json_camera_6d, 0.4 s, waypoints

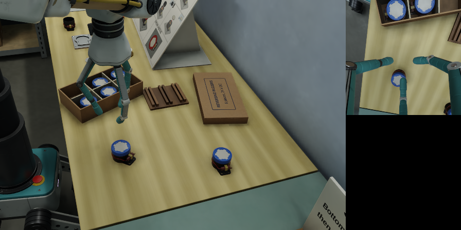R -137 -9 817, -6 75 66, 100 2 8, 48, tips 0 -31 200, 26 15 199, -26 15 199. Base. Camera 624, 6 -75 -66
{"arm": {"position": [-0.137, -0.009, 0.817], "rotation": [-0.043, -0.662, 0.748, 0.997, 0.019, 0.075], "gripper": 0.048, "thumb": [0.000, -0.031, 0.200], "index": [0.026, 0.015, 0.199], "middle": [-0.026, 0.015, 0.199]}, "base": [0.000, 0.000, 0.000]}

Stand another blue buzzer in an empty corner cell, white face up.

{"arm": {"position": [-0.116, 0.039, 0.780], "rotation": [0.011, -0.658, 0.753, 0.998, 0.051, 0.031], "gripper": 0.048, "thumb": [0.000, -0.031, 0.200], "index": [0.025, 0.014, 0.199], "middle": [-0.026, 0.015, 0.199]}, "base": [0.000, 0.000, 0.000]}
